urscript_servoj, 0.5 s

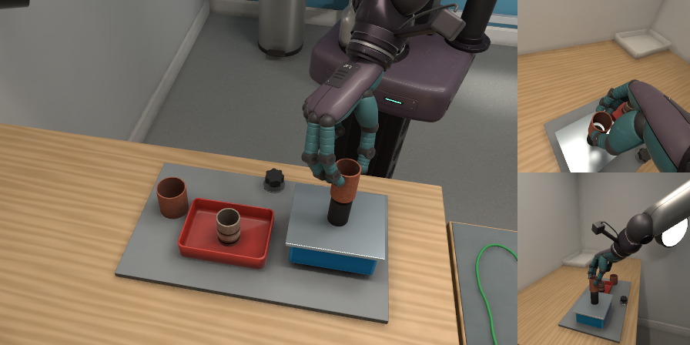R joints -37 -1 -18 127 -50 20 101, 472 118 170, 21 34 -92, 86 -51 1, 28, tips 15 25 124, 24 67 125, 7 69 126, -10 42 56, -22 41 51. Torso joints 594. Camera 900 236 609, -60 -35 -72, -52 85 2
servoj([-0.6513, -0.0128, -0.3129, 2.2092, -0.8791, 0.3477, 1.7619])
rq_move(181)
set_thumb([0.015, 0.025, 0.124])
set_index([0.024, 0.067, 0.125])
set_middle([0.007, 0.069, 0.126])
set_ring([-0.010, 0.042, 0.056])
set_little([-0.022, 0.041, 0.051])
set_torso([0.594])

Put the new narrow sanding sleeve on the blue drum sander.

servoj([-0.6545, 0.0132, -0.3064, 2.2182, -0.9570, 0.3464, 1.8405])
rq_move(220)
set_thumb([0.016, 0.036, 0.122])
set_index([0.023, 0.062, 0.124])
set_middle([0.006, 0.062, 0.124])
set_ring([-0.011, 0.042, 0.056])
set_little([-0.022, 0.042, 0.051])
